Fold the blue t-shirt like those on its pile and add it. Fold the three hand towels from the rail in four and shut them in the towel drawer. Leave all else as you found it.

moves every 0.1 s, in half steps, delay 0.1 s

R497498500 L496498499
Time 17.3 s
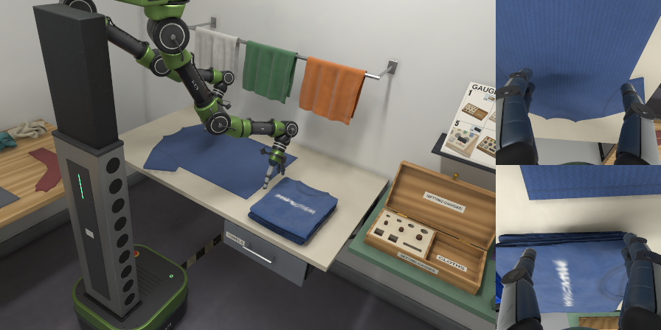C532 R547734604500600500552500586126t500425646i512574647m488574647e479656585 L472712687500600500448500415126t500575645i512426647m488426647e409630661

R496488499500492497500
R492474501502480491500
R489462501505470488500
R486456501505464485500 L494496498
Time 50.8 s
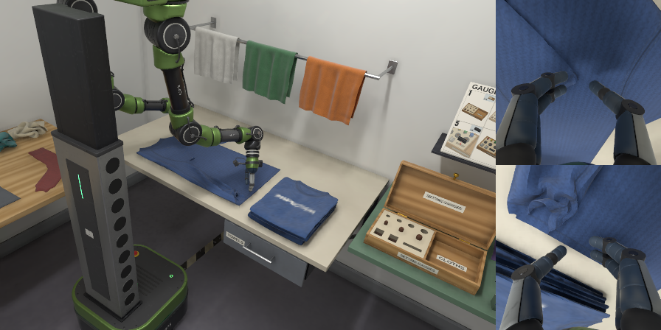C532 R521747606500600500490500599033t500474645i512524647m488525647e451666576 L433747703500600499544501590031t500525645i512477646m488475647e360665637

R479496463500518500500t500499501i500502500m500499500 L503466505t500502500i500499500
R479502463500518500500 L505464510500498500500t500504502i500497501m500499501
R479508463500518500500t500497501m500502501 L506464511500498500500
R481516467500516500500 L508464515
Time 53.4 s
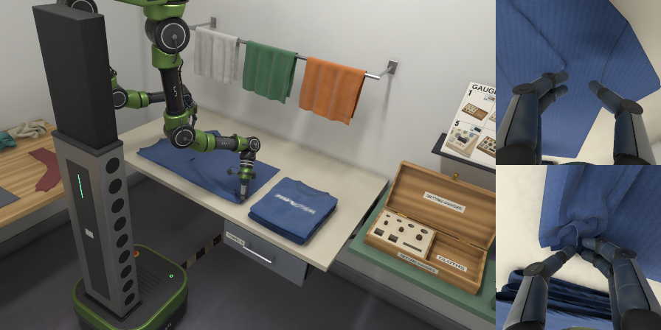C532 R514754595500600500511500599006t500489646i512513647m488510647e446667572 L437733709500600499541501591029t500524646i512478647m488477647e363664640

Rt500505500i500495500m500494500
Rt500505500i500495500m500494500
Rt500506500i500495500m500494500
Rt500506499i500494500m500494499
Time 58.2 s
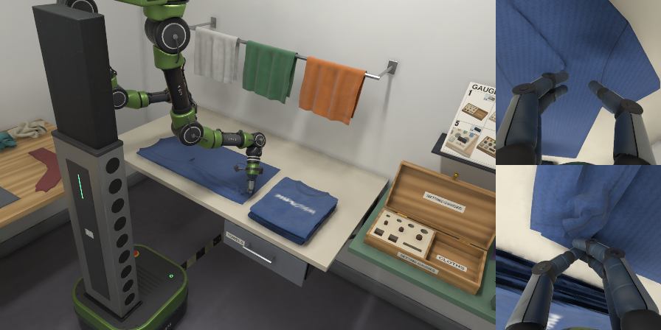C532 R522752602500600500500500600000t500501643i512500644m488505648e454666576 L437733709500600499541501591029t500524646i512478647m488477647e363664640

hold
hold
hold
hold
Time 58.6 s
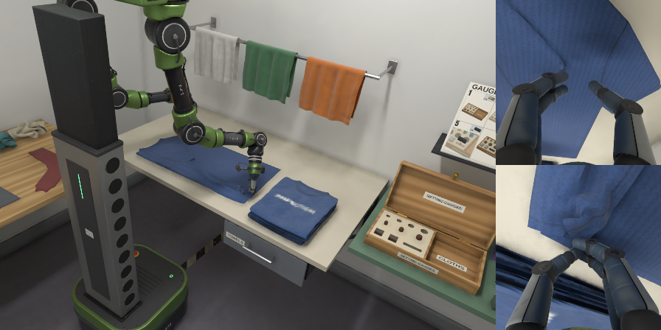C532 R524752603500600500497500600000t500501643i512500644m488505648e455665577 L437733709500600499541501591029t500524646i512478647m488477647e363664640

Rt500520486i500485491m500477486 Lt500499500i500501500m500501500
Rt500504495i500499497m500492493
Rt500484501i500515501m500511498
Rt500477503i500518502m500515499
Rt500477504i500518503m500519501
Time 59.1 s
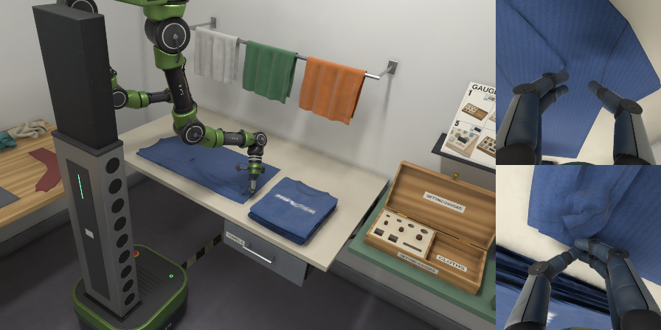C532 R524752603500600500497500600000t500495642i512506644m488507645e455665577 L437733709500600499541501591028t500523646i512478646m488478647e363664640

Rt500487502m500512501
hold
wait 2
Ri500501500
hold
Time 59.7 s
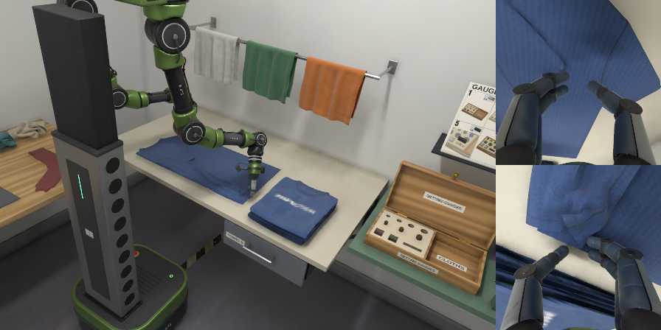C532 R524752603500600500497500600028t500477646i512522647m488522647e455665577 L437733709500600499541501591028t500523646i512478646m488478647e363664640

hold
R497496500
R497492500
R497486500
R498478499
R498470499
R498460499
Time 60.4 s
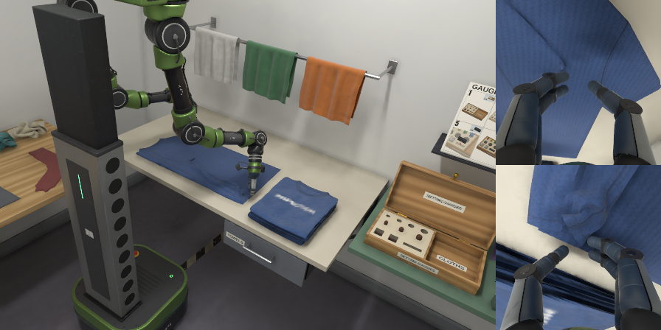C532 R524750603500600500497500600028t500477646i512522647m488522647e454665577 L437733709500600499541501591028t500523646i512478646m488478647e363664640

R502460501503502497500 L499498502
R509468508504508493500
R519478514507516485500 L502496504
R530480523514524478500 L503494505
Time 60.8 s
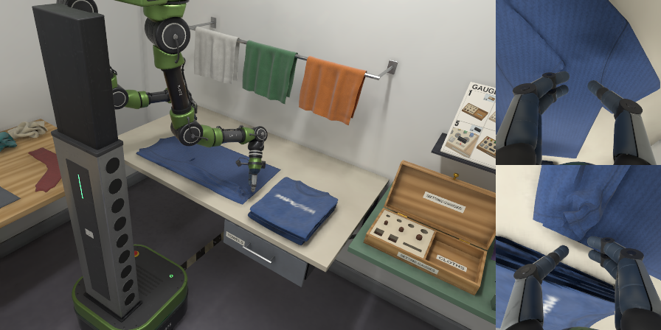C532 R524745603501600501498499600028t500477646i512522647m488522647e453666576 L437733709500600499541501591028t500523646i512478646m488478647e364664640

R539478528516530472500 L506492508
R543474529519536469500 L508492509500502500500
R545472528520538470500 L508492509
R543470527520538470500 L505492510
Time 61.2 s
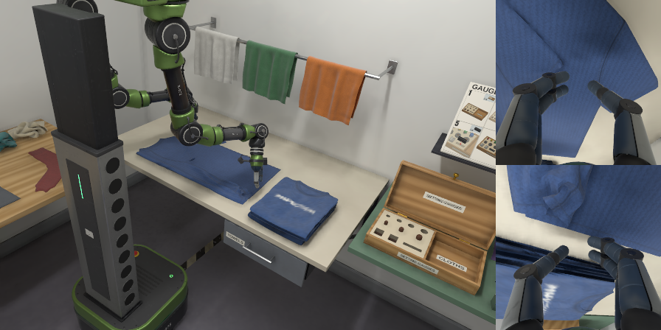C532 R531742607515599507512491599028t500477646i512522647m488522647e453666576 L439733710500600499542501591028t500523646i512478646m488478647e365664641

R543470524519538472500 L505492510
R541468522519540472500 L505492510
R540466521521540473500 L506492508500502500500
R540466518522540474500 L506492508
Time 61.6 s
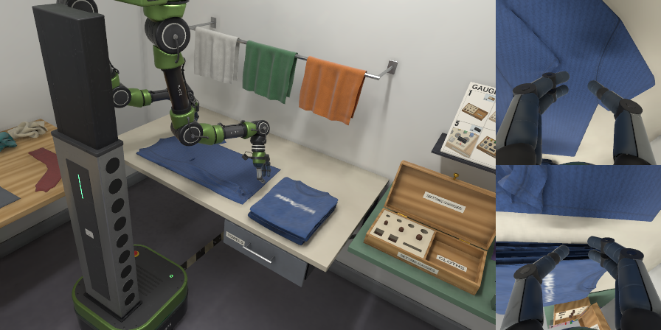C532 R538737612533594512530477593028t500477646i512522647m488522647e453666576 L440732712500600499542501591028t500523646i512478646m488478647e366663642

R538466517521542476500 L506490508
R536464513521542476500 L505490510
R535464512522542477500 L505492510500502500500
R532464512522542477500 L505492510
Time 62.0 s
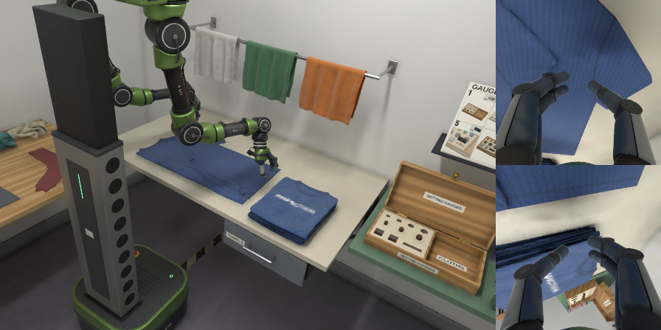C532 R545732614548587513546462580028t500477646i512522647m488522647e453666576 L441730713499600499543501590028t500523646i512478646m488478647e367662643

R532466509523542480500 L506492508
R529466506523544480500 L506490508
R527466505521544481500 L506490508
R524466502523544483500 L505492510501502498500
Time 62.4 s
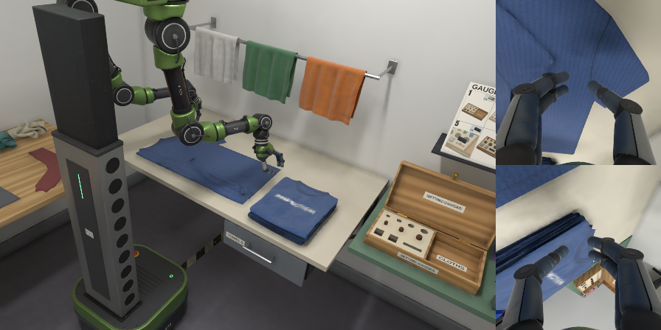C532 R551726616561579510558447563028t500477646i512522647m488522647e454666576 L442729715499600499544501590028t500523646i512478646m488478647e369662645

R523468501523544483500 L505492510
R521470500524544484500 L505492510
R518470500523544486500 L505490510500502500500
R517472499523544486500 L505490510
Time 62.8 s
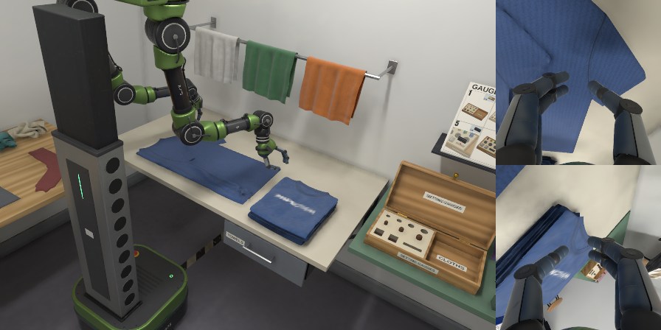C532 R555721616570572503565435540028t500477646i512522647m488522647e454666576 L444728716500600500544501590028t500523646i512478646m488478647e370661646

R514474499523544488500 L505490510
R511476496523546488500 L505492510
R510478495525546490500 L505492510
R507478495523546491500 L503492508500502500500
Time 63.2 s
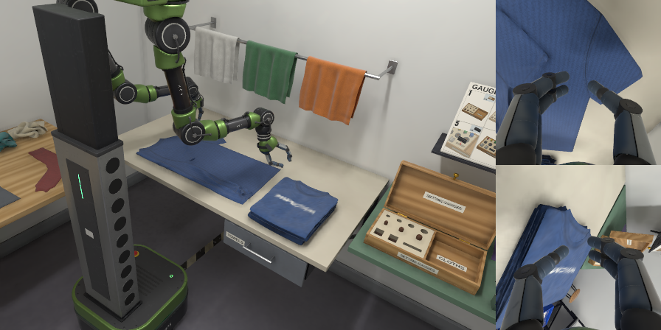C532 R558717616574567494567427515028t500477646i512522647m488522647e455665577 L445727718500600499545501589028t500523646i512478646m488478647e371660647

R507480495525544492500 L505490510
R504482495525544492500 L505490510
R501486496526546494500 L505490510
R500488497525546495500 L505490510
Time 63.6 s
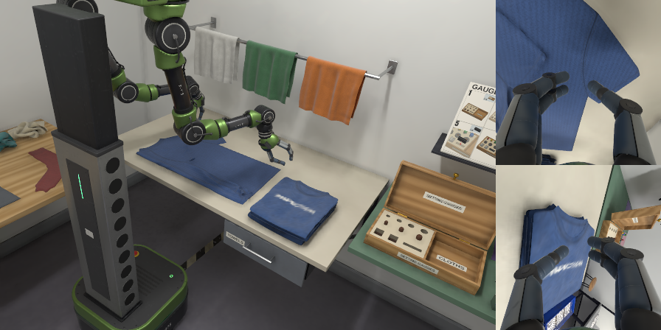C532 R560714615575565484564424489028t500477646i512522647m488522647e455665577 L446726720499600499546501589028t500523646i512478646m488478647e373660649

R497488497527546497500 L503490508500502500500
R496490499525544498500 L503490508
R493492499525544498500 L503490508
R492494501527546499500 L505490510
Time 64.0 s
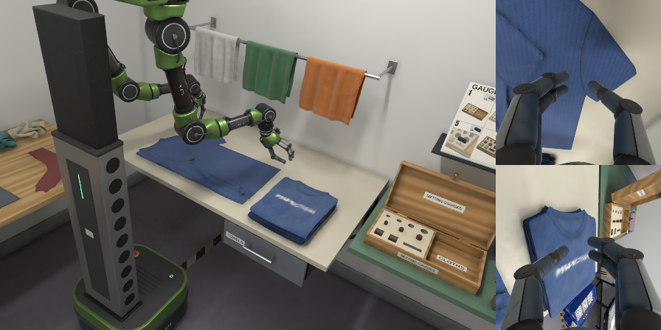C532 R560713615571566475556426463028t500477646i512522647m488522647e456665577 L447725721499600499546501589028t500523646i512478646m488478647e374659650

R490496502527546499500 L506490508
R489498504527546502500 L506490508501502498500
R486500504527544502500 L505490510
R485502505526544504500 L503490508
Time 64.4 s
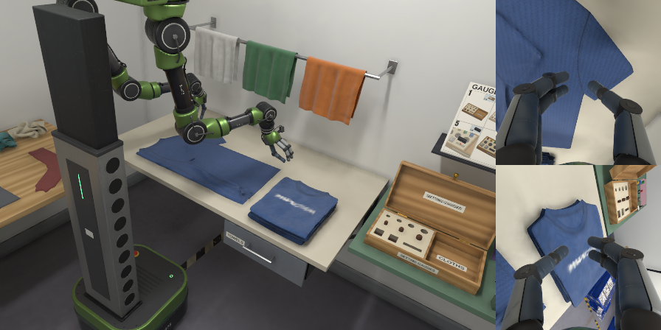C532 R559712615564570468544433440028t500477646i512522647m488522647e456665578 L448723723499600499547501588028t500523646i512478646m488478647e375658651

R483502507527544505500 L503490508500502500500
R484504510527544505500 L503490508
R481504513529544506500 L505490510
R481504516528542508500 L505490510
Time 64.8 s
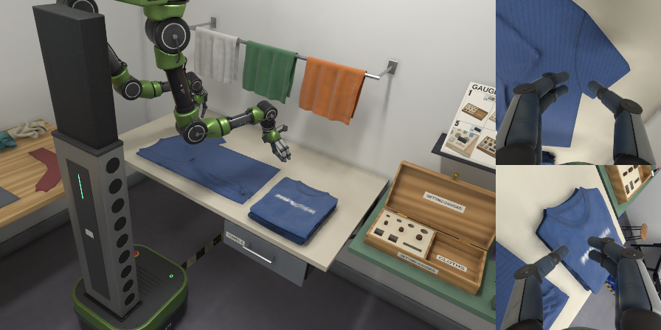C532 R556713616553577464528444422028t500477646i512522647m488522647e457665578 L449722724499600500548501588028t500523646i512478646m488478647e376657652

R480504517529542509500 L503490508500502500500
R480506520529542509500 L503490508
R479506521528542511500 L503490508
R478506523528542511500 L503488508
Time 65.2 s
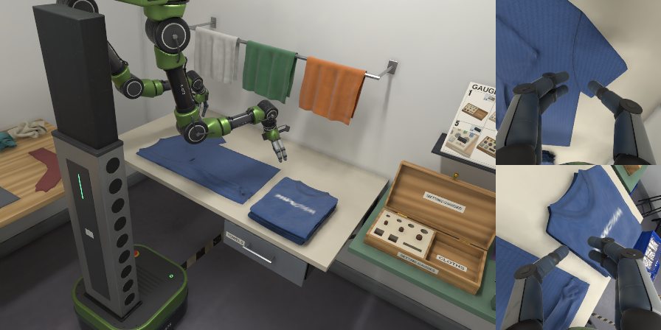C532 R553714619541584465510458410028t500477646i512522647m488522647e457665578 L450721726499600500548501588028t500523646i512478646m488478647e377656653

R476504527529542512500 L505488510
R477504530531542513500 L505488510500502500500
R477502533529540515500 L503490508
R477502533529540515500 L503490508
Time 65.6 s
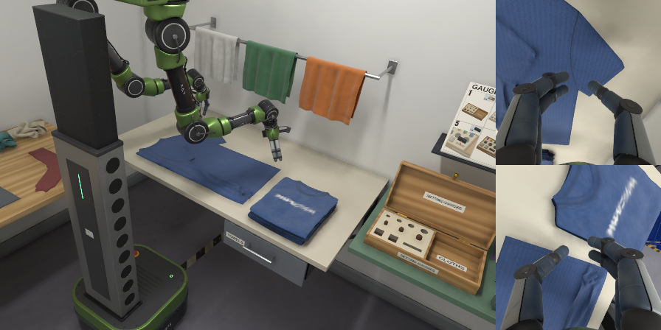C532 R550716623528591471491472404028t500477646i512522647m488522647e458665578 L451719727499600500549501587028t500523646i512478646m488478647e379655655

R478500534531540516500 L502490510501502498500
R477500536531540516500 L502490510
R477498539530538518500 L503490508
R476496540531538519500 L503488508
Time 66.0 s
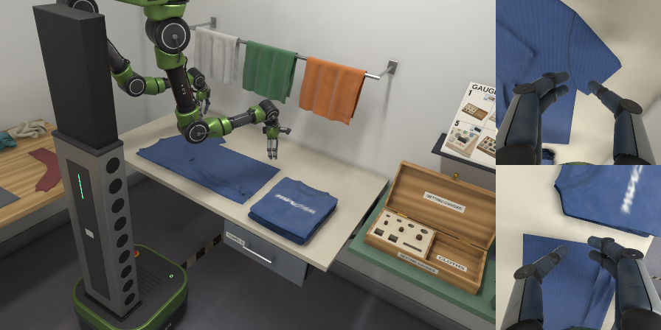C532 R546716629515597482471487405028t500477646i512522647m488522647e458664579 L452718729499600500550500587028t500523646i512478646m488478647e379655656

R480494538530534518500 L503488508500502500500
R483494532524528515500 L502490507
R488496524516520512500
R491496513 L499496502
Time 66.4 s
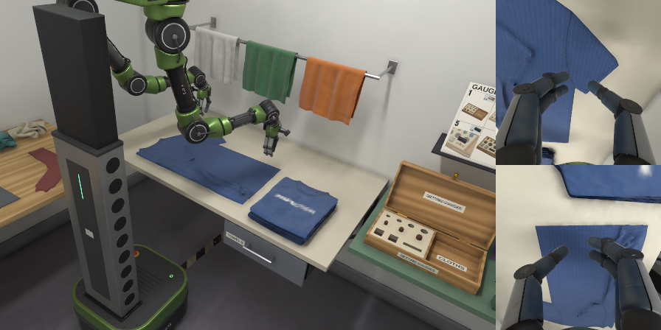C532 R543716635503600496454497411028t500477646i512522647m488522647e458664579 L453716730500600500550500586028t500523646i512478646m488478647e380654657

hold
hold
hold
hold
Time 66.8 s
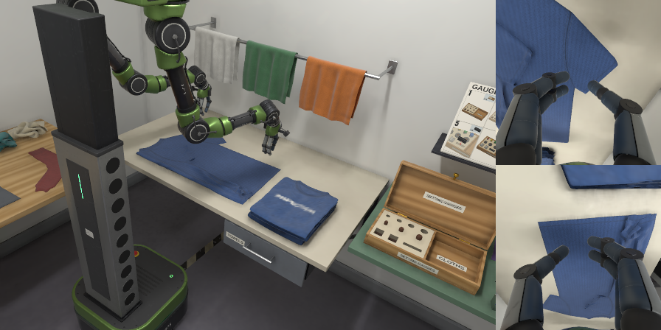C532 R542716637500600499450499413028t500477646i512522647m488522647e459664579 L453716731499600500551500586028t500523646i512478646m488478647e381653657

hold
hold
R496498499
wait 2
R497500500 L497502500
R497510500e502514501 L497512500e502512504
R497528500e502530501 L497528500e502528504
R497546500e502546501 L497546497e503544503
R498560499e502552501 L498562499e503550503
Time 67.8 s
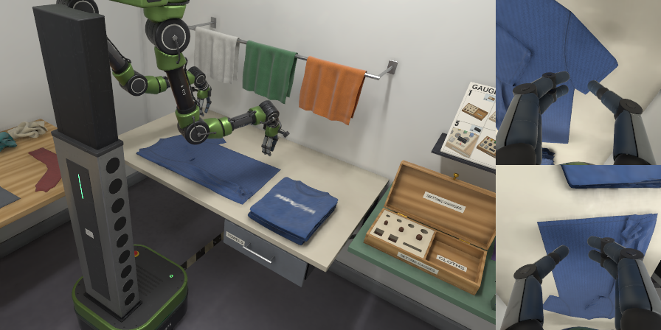C532 R542718637500600499450499413028t500477646i512522647m488522647e459666579 L453718731499600500551500586028t500523646i512478646m488478647e381655657

R498564499e502556501 L498566499e503552503
R498560499e502556501 L498562499e503554503
R498558499e502556501 L498558499e502554504
R498556499e502556501 L496554499e502554504
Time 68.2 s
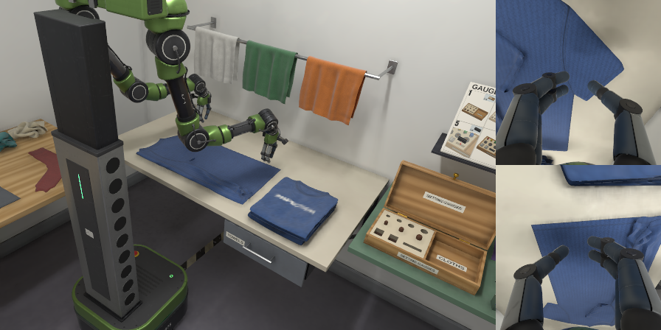C532 R542728637500600499450499413028t500477646i512522647m488522647e459675579 L454728731499600500551500586028t500523646i512478646m488478647e381663658

R496554499e502556501 L496554499e502554504
R497552500e502556501 L496552499e502554504
R497552500e502556501 L498554499e503554503
R498554499e502556501 L498554499e503554503
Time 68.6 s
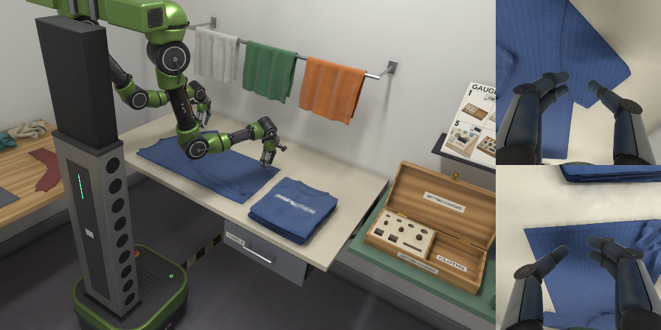C532 R542737637500600499450499413028t500477646i512522647m488522647e458683579 L453737731499600500551500586028t500523646i512478646m488478647e381672658

R498548499e502556501 L498548499e503554503
R498536499e502552501 L497536500e500550503
hold
hold
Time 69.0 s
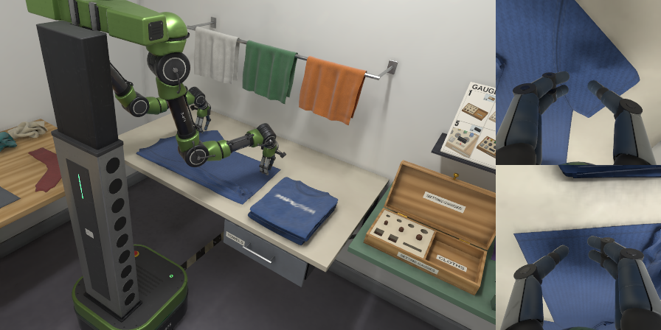C532 R542745637500600499450499413028t500477646i512522647m488522647e459692579 L453745731499600500551500586028t500523646i512478646m488478647e381681657

hold
hold
hold
L498500499 B505500500
B516500500
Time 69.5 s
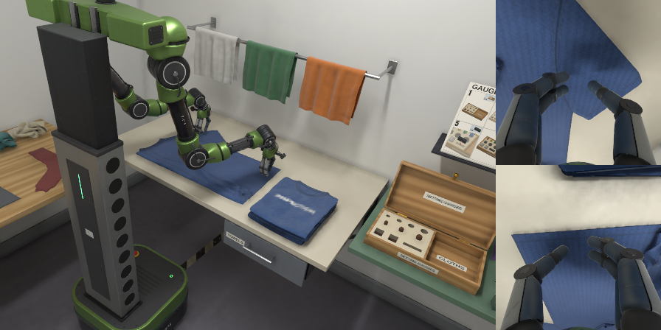C532 R542746637500600499450499413028t500477646i512522647m488522647e459694579 L453746731499600500551500586028t500523646i512478646m488478647e381683657

B528500500
R502504507500500500500 B538500500
B542500500
B541500500
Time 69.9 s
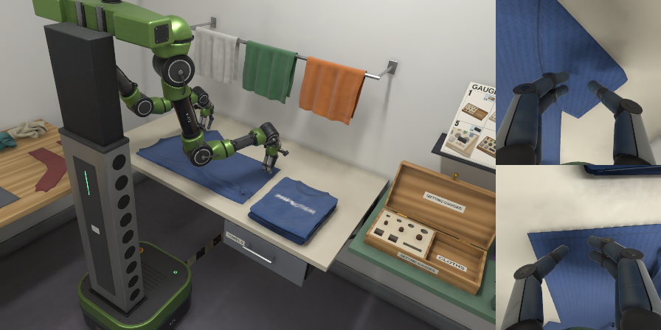C532 R547745646500600500450500413028t500477646i512522647m488522647e464694588 L459745739500600500551500586028t500523646i512478646m488478647e386683667

B533500500
B521500500
hold
R492492491
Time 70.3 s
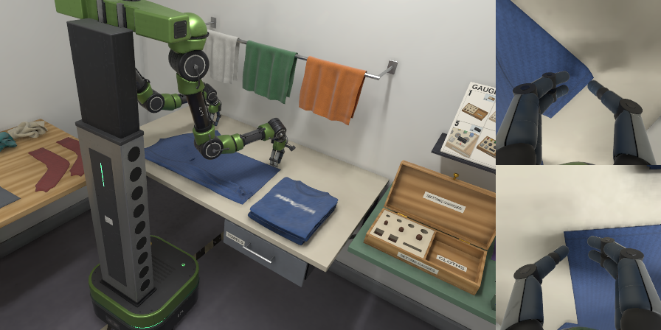C532 R556747660500600499450499413028t500477646i512522647m488522647e471695600 L467747753499600499551501586028t500523646i512478646m488478647e393684679

hold
hold
hold
hold
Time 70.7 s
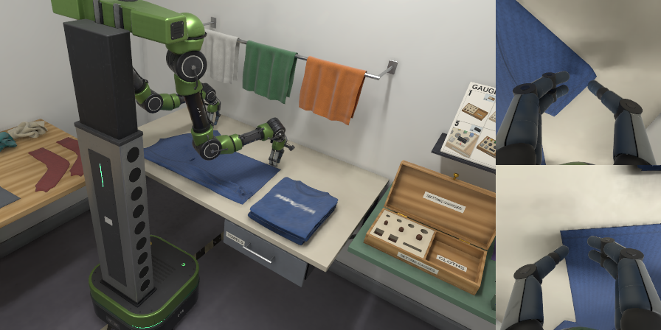C532 R554745658500600500450500413028t500477646i512522647m488522647e471694600 L466745751500600500551500586028t500523646i512478646m488478647e393683678

hold
hold
hold
hold
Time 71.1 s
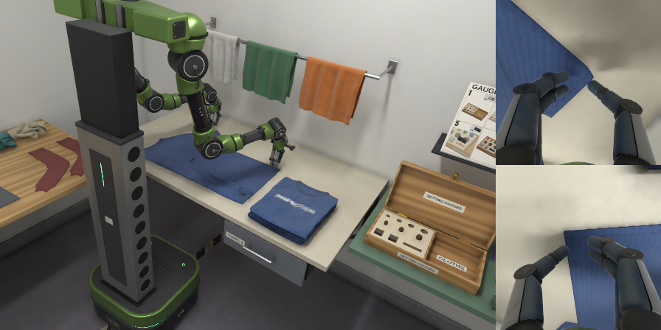C532 R555746659500600500450500413028t500477646i512522647m488522647e471694600 L467746752499600500551500586028t500523646i512478646m488478647e394683679

hold
hold
R500508506499500502500 L500508503499500502500
R502516510496502502500 L500516506496500502500
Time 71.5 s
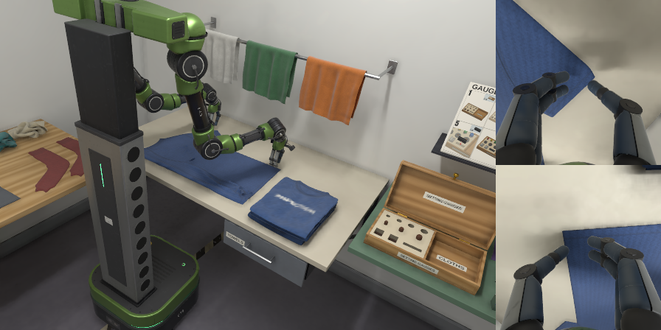C532 R555746659500600500450500413028t500477646i512522647m488522647e471694600 L466746752499600500551500586028t500523646i512478646m488478647e394683679

R504522514495502503500 L503522508496500502500
R505526515493502505500 L504526511495500503500
R505526515493502505500 L504528511
R505526515493502505500 L505526510495500503500
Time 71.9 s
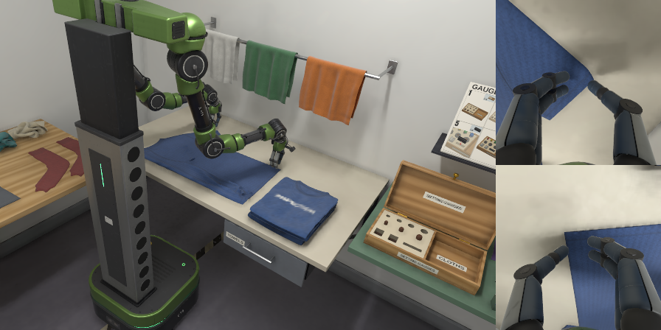C532 R556749660498600497449497414028t500477646i512522647m488522647e474694602 L467749753498600498551503586028t500523646i512478646m488478647e396681681

R504522511 L500522506
R502516507 L500516503
R499512502 L497512500
R497510500 L497510497
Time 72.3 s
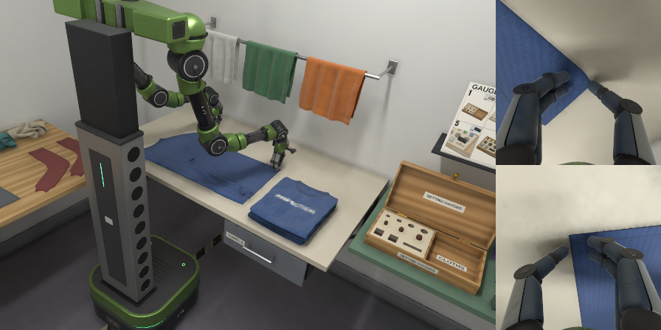C532 R557753663496600494449493415028t500477646i512522647m488522647e477692604 L468753755497600495550506586028t500523646i512478646m488478647e399678684

R497508500 L497508497
R497508500 L498508499
hold
Lt500501500
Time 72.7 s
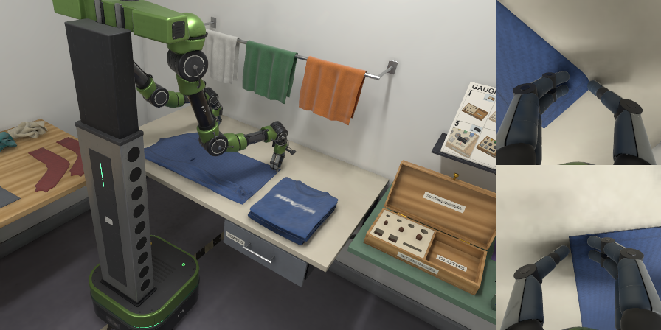C532 R557755663496600495449493414028t500477645i512522647m488522647e477692604 L468755755497600495550506586027t500522646i512478646m488478647e399678684

L497506497
hold
R497504497 Lt500502500
hold
Rt500503501i500496500m500496500 Lt500498500i500504500m500504500
Rt500504500i500495500m500495500 Lt500497501i500505500m500505500
Rt500504500i500495500
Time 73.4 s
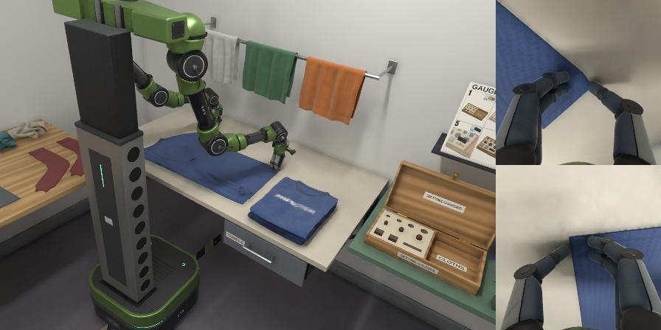C532 R557755663496600495449494414027t500478645i512522647m488522647e477692604 L468755755497600496551505586026t500522645i512479646m488478647e399678685

Rt500505500i500495500m500495500 Lt500496500i500505500m500505500
Rt500504500i500495500m500495500 Lt500495500i500505500m500505500
Rt500504500i500495500m500495500 Lt500495500i500505500m500505500
Rt500505500i500495500m500495500 Lt500496500i500505500m500505500
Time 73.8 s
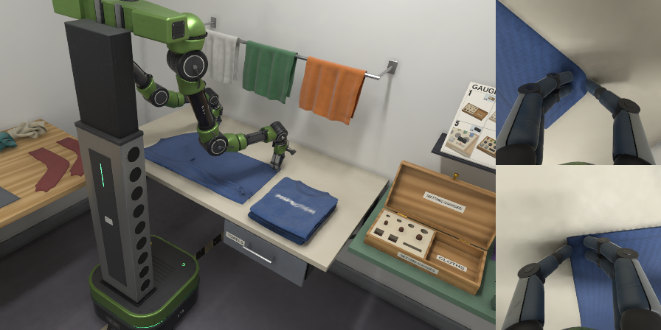C532 R557755663496600495449494414016t500483645i512516647m488516647e477692604 L468755755497600496551505586017t500518645i512484647m488484647e399678685

Ri500495500m500495500 Lt500496500i500505500m500505500
Rt500504500i500495500m500495500 Lt500496500i500505500m500505500
Rt500504500i500495500m500495500 Lt500496500i500505500m500505500
Rt500504500i500495500m500495500 Lt500496500i500505500m500505500
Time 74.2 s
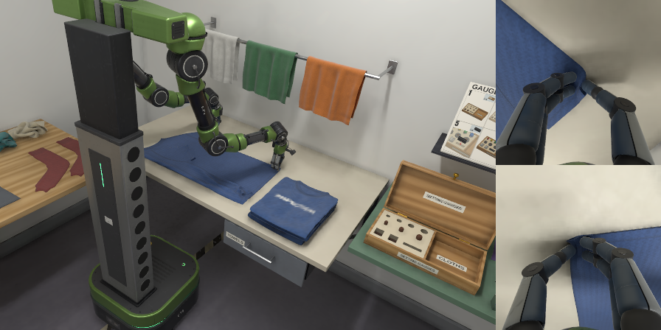C532 R557755662496600495449493414006t500488645i512510647m488511647e477692604 L468755755497600496551505586007t500513645i512489647m488489647e399678685

Rt500504500i500495500m500494500 Lt500496500i500505500m500505500
Rt500505500i500495500m500494500 Lt500496500i500505500m500505500
Rt500505500i500495500m500494500 Lt500495500i500505500m500505500
Rt500501500i500494500m500498499 Lt500495500i500505500m500505500
